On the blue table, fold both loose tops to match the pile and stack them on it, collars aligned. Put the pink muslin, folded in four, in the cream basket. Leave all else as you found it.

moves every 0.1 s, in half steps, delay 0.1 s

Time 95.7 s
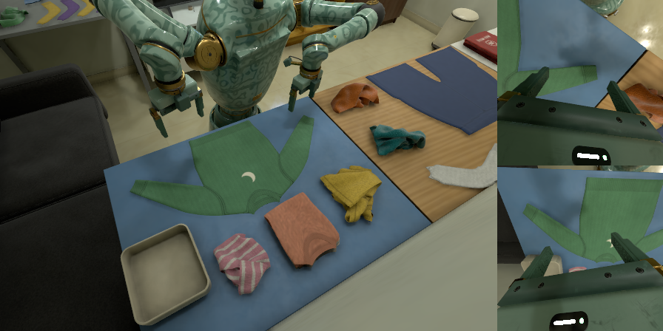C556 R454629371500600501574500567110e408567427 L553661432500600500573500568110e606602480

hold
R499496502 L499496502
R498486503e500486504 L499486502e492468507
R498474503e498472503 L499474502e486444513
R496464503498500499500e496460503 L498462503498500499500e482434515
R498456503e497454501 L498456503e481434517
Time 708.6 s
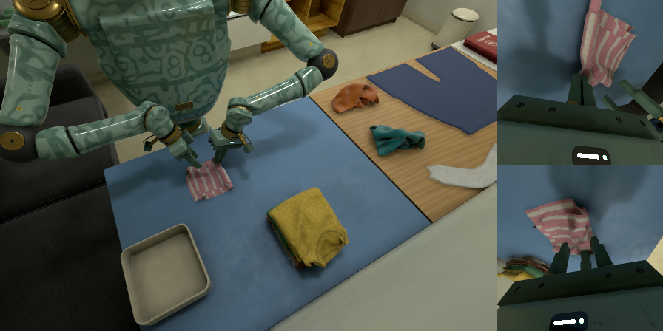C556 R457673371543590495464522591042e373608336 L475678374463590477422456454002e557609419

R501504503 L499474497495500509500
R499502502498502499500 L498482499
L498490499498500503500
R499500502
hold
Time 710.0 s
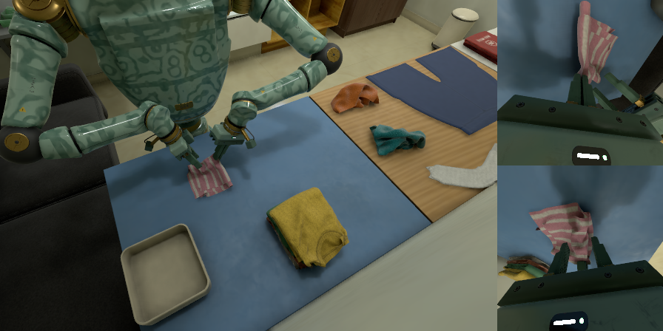C556 R458674371544589493465524591042e373609337 L475673373458587475425451456002e559607421

R501502507497500501497
R504504514496500500500
R506506517495502502497
R507510520494502503500
R508512518492502502500
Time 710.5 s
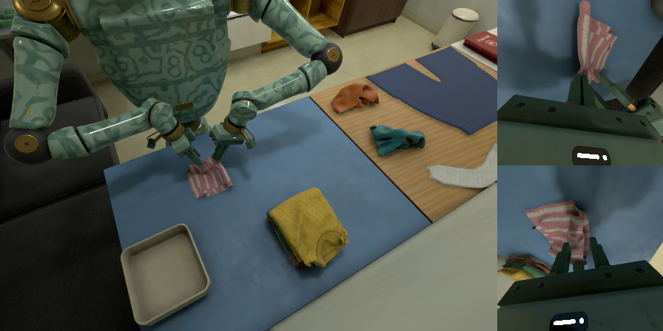C556 R459675374543590490465527590036e377613339 L475673373458587475425451456002e559607421

R510512515492502502500
R509514509493502501497
R509516505495502502500
R510520503497502501500
R510520499497502501500
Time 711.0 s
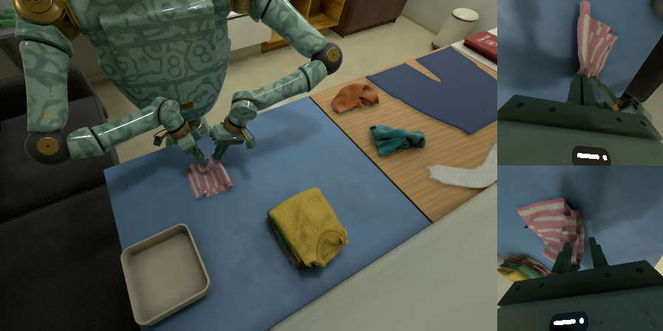C556 R461680377541590484467531589033e382618342 L475673373458587475425451456002e559607421

R508518498497500501500
R505512498
R504508497
hold
hold
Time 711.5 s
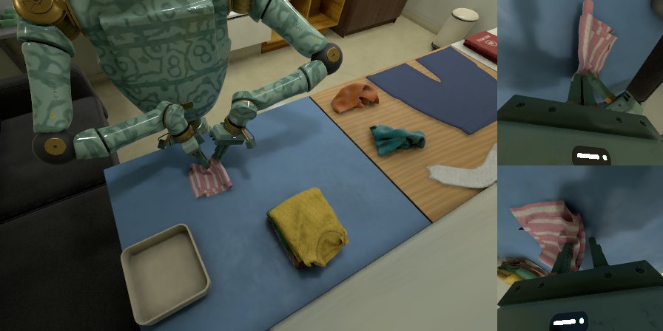C556 R463683376541590483467532589033e383619343 L475673373458587475425451456002e559607421

R500500500
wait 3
L500498500499500502500
L500494500
R503500499502500501500 L498490499497500505500
Re507492495 L498488499496500507500
R504500500503500502500 L498486499496500507500
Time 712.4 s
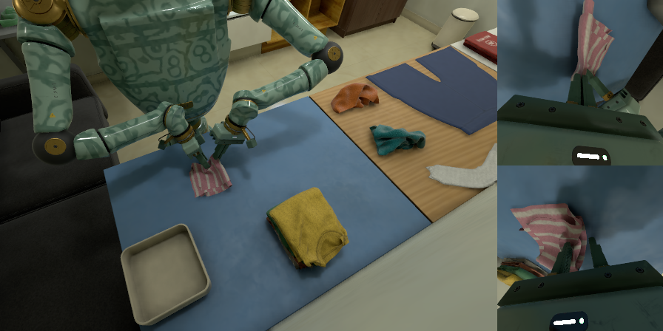C556 R463683376541590483466532589033e384618342 L474672373455585473427448457002e559607422

L498486499496500507500
R503500499503500499497 L498490499497500505500
R503500499503500499509 L500494500498500503500
L500496500
hold
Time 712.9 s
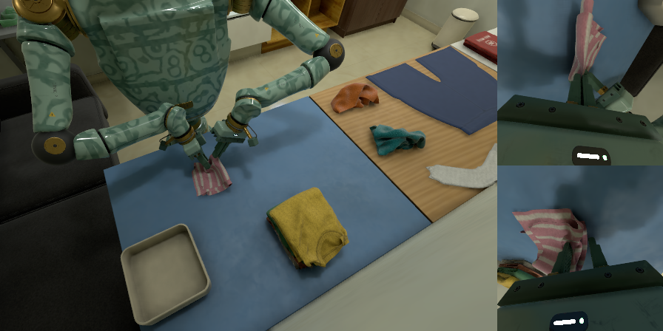C556 R464683376540590486466529589032e385618342 L474669373452583471429444458002e561606424

hold
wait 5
R500500500500500500494
hold
hold
R500500500
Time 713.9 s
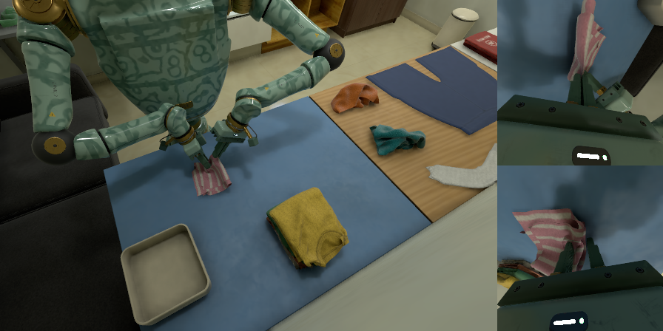C556 R464683376540590486466529590026e385618342 L474669373452583471429444458002e561606424

R500502500500500500496
hold
R499500502
hold
R500500500498500499495
hold
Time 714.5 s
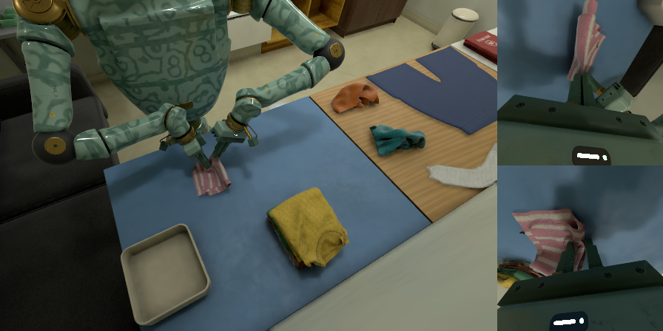C556 R464684376540590486466529589017e385618342 L474669373452583471429444458002e561606424

hold
R500500500
R500500500500500500495
hold
hold
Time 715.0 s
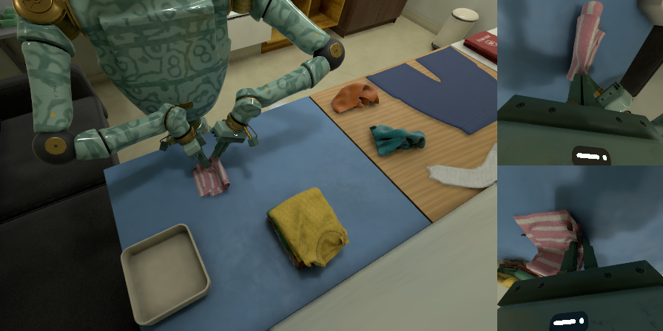C556 R464684376541590485466530589012e385618342 L474669373452583471429444458002e561606424

R500502500
R500502500499500502497
R499500502501500503505
hold
R502500501
R502502501500500500495
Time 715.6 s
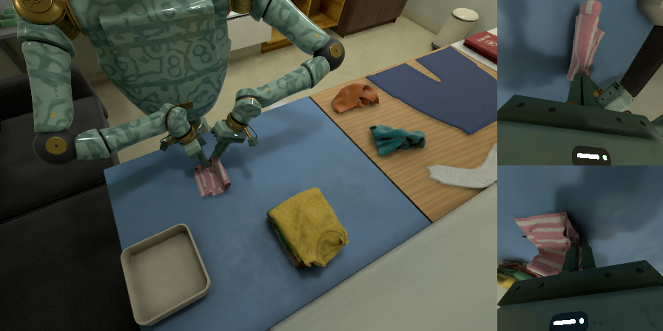C556 R464684376540591485466529589007e385618342 L474669373452583471429444458002e561606424

R500500500
hold
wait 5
R497500501
R494496499
R491490495501498503500 L500498500499500502500
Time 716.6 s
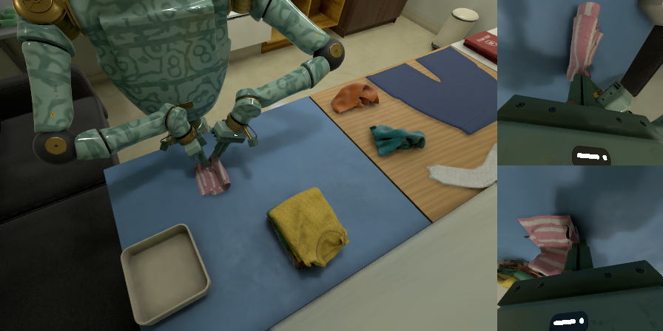C556 R464683375540591485466529589002e385618342 L474670373452583472429444458002e560606424

R489486491502498505500 L500496500
R487480490501498507500 L503496499499500502500
R488476489501498507500 L503496499498498503500
R489476487501498507500
R490474490502498505500 L500496500497500501500
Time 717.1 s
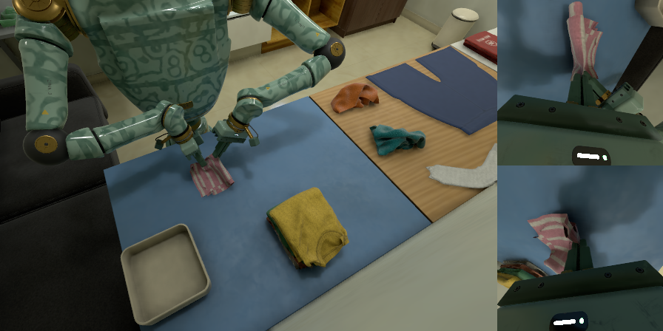C556 R461678372535593487463527589002e384613338 L475669373450581470430442458002e561605425

R491474491501498507500 L499494497496500503500
R494474490501500510500 L499494497498500503500
R494474490500500512500 L501494498498500503500
R495474488500498512500 L502492497
R497476489499498511500 L502492497498500503500
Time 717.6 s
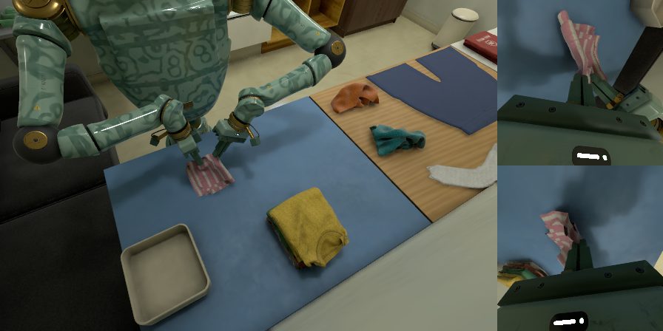C556 R459672370527595488460523589002e386606335 L475667372448580469432440459002e562605426

R498478492500500509500 L502494497
R498484495501500507500 L501496498
R498490495500500504500 L500496500
hold
hold
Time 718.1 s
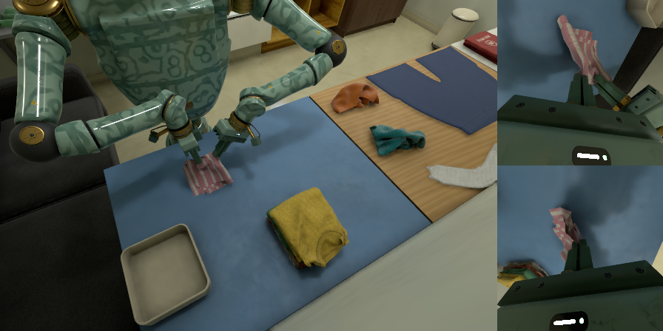C556 R459668368522597488458521588002e389602333 L475666371447579468432438459002e562604426

L502500501
hold
R500498500
R500496500 L502496501
R501490498502500501500 L503492499
R501482494 L504484497500502500500
R503476490503500502500 L505478496
R505470487503500502500 L507474492
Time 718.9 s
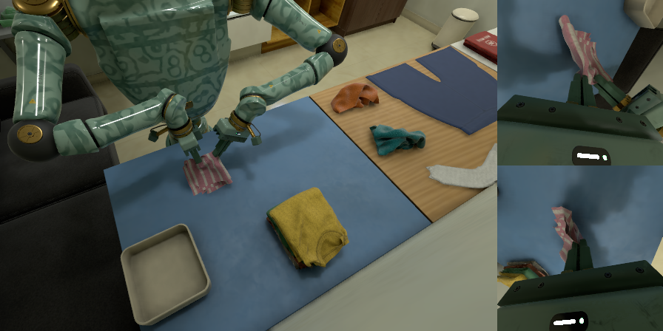C556 R459666367521597489458519589002e389600332 L475664370447579468432438460002e563602426

R506468485503500502500 L509472489
R505466482503500502500 L510470487
R506466481505500503500 L510470487
R507468479505500503500 L509472484
R507470479503500502500 L509474484501502498500
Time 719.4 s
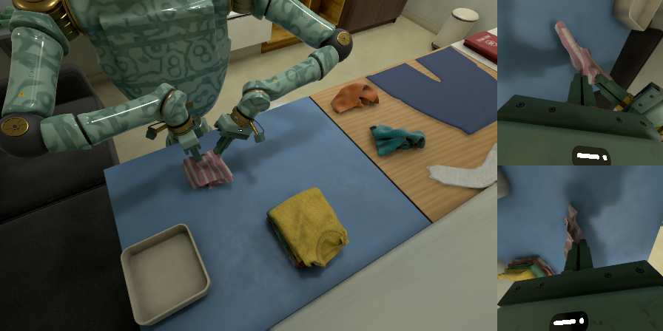C556 R461657363519598493457515589002e389593330 L477656367447578468433438460002e564597424

R508472477503500502500 L511476483
R509474475503500502500 L512476482
R508476473503500502500 L512478479
R509476471503500502500 L513480477
R509478471 L513480477
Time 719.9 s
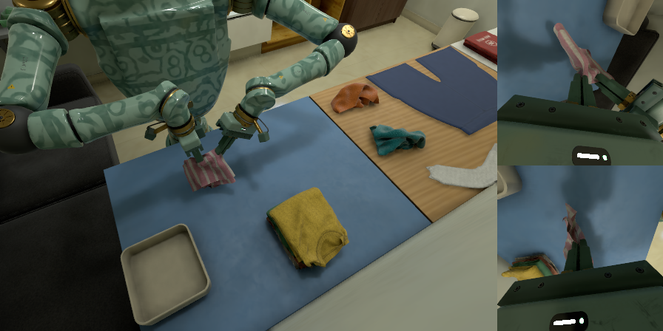C556 R464651357517598497457510589002e389587328 L480650361447578468433438460002e565593421

R509482475502500501500 L511484481
R506488481502500501500 L507490488
R503492486 L504494493
L504498497
hold
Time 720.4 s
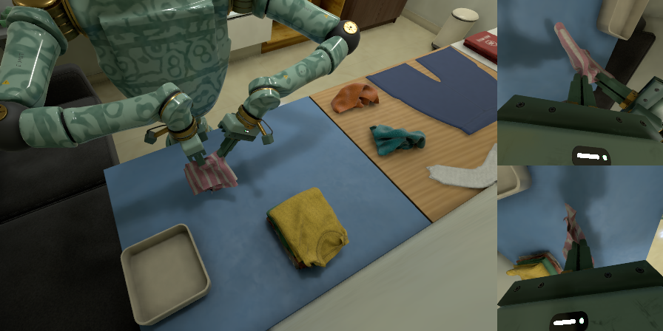C556 R466648352516599499456508589002e389586328 L481646357447578468433438460002e565591419

hold
hold
hold
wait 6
R499500497
R499502497502502497500
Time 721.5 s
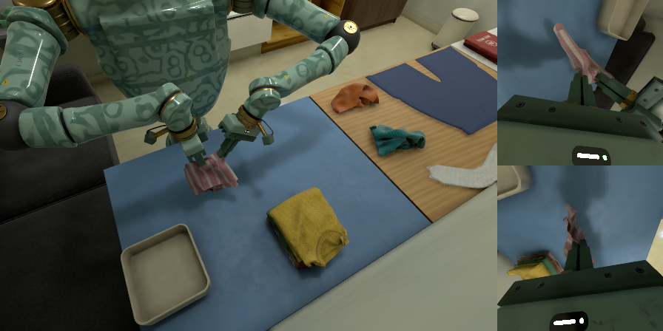C556 R466648352516599499456508589002e389586328 L481646357447578468433438460002e565591419

R500506500505502491500
R500508500506500485500
R503510499508500482500
R503510499509500480500
R502512501509500480500
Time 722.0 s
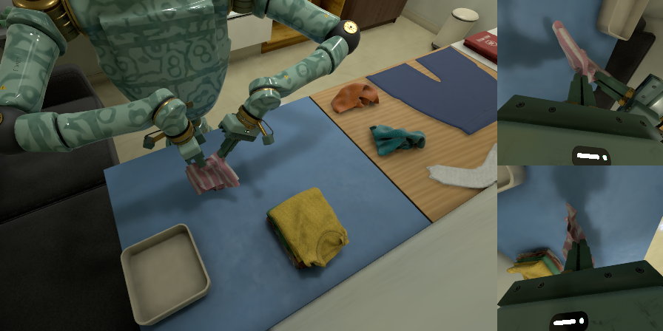C556 R467650352527596504457508590002e382592329 L482646357447578468432438460002e565591419

R503512502509500480500
R503512502510500478500
R502512501510500478500
R502510501508502482500
R502510501507502483500
